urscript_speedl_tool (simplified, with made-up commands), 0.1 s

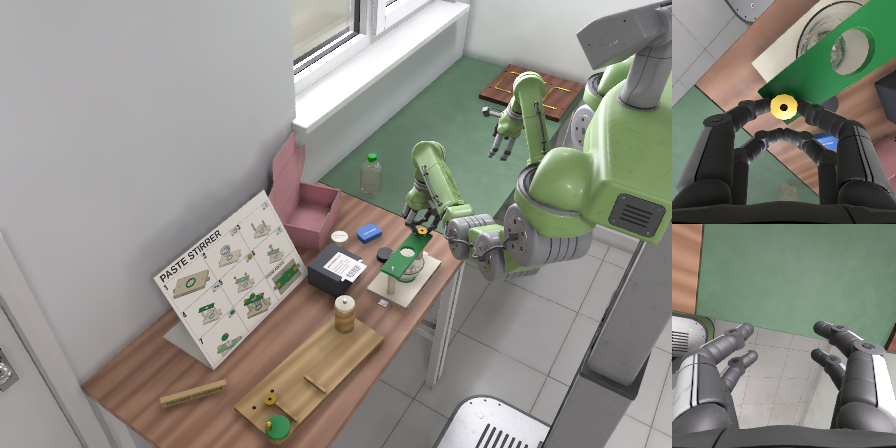R 501 1006 1491, -7 94 33, 28 -30 91, 66, tips 19 -41 147, 18 41 147, -18 41 147, -18 -41 146. L 248 1148 1275, 0 100 0, -95 0 -30, 21, tips 18 18 145, 18 -19 145, -18 -5 140, -18 5 140. Base. Camera 1275, 0 67 75, 100 0 0

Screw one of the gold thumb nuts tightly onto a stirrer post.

right: speedl(in_tool([0.000, 0.000, 0.000, 0.00, 0.00, 0.00]), a=5)
right: rq_move(121)
right: set_thumb([0.000, 0.000, 0.000])
right: set_index([0.000, 0.000, 0.000])
right: set_middle([0.000, 0.000, 0.000])
right: set_ring([0.000, 0.000, 0.000])
left: speedl(in_tool([0.006, -0.037, 0.005, -0.01, 0.00, 2.24]), a=5)
left: rq_move(242)
left: set_thumb([0.000, 0.000, 0.000])
left: set_index([0.000, 0.000, 0.000])
left: set_middle([0.000, 0.000, 0.000])
left: set_ring([0.000, 0.000, 0.000])
set_base([0.000, 0.000, 0.00])
